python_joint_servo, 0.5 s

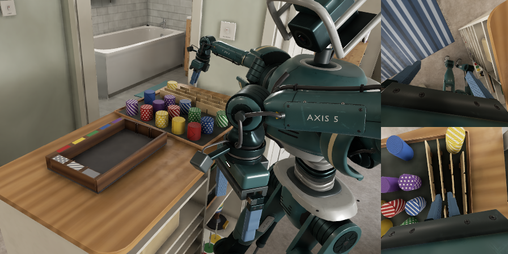R joints 112 129 -93 80 -105 84 -4, 99 -766 126, 20 -20 -96, -72 -69 0, 16. L joints -28 128 39 119 121 -78 48, 370 259 252, 0 0 -100, 0 -100 0, 110. Torso joints 428. Base. Camera 609 661 659, -30 -84 -46, -95 31 6
right.servo_j([1.952, 2.250, -1.632, 1.390, -1.827, 1.469, -0.072])
right.gripper.move(0.016)
left.servo_j([-0.489, 2.233, 0.673, 2.085, 2.114, -1.360, 0.831])
left.gripper.move(0.110)
torso.move(0.428)
base.move(0.000, 0.000, 0.000)

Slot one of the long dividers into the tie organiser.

right.servo_j([1.992, 2.252, -1.716, 1.304, -1.868, 1.379, -0.013])
left.servo_j([-0.491, 2.233, 0.672, 2.086, 2.111, -1.358, 0.832])
torso.move(0.429)
